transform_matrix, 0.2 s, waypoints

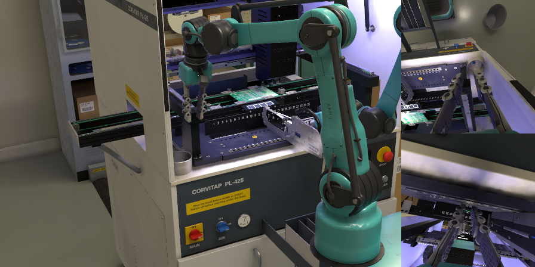R 635 -100 921, 88 0 -47, 0 100 1, 14. L 553 343 1077, 17 2 -98, -10 99 0, 26. Camera -917 921 1692, 85 -34 -40, -39 -92 -5
right matrix: -0.466 0.003 0.885 0.635 0.008 1.000 0.000 -0.100 -0.885 0.007 -0.466 0.921; gripper: 0.014
left matrix: -0.980 -0.102 0.172 0.553 -0.100 0.995 0.017 0.343 -0.173 -0.001 -0.985 1.077; gripper: 0.026

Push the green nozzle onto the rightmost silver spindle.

right matrix: -0.470 0.004 0.883 0.637 0.003 1.000 -0.003 -0.101 -0.883 0.001 -0.470 0.926; gripper: 0.000
left matrix: -0.980 -0.101 0.172 0.554 -0.100 0.995 0.016 0.343 -0.173 -0.001 -0.985 1.076
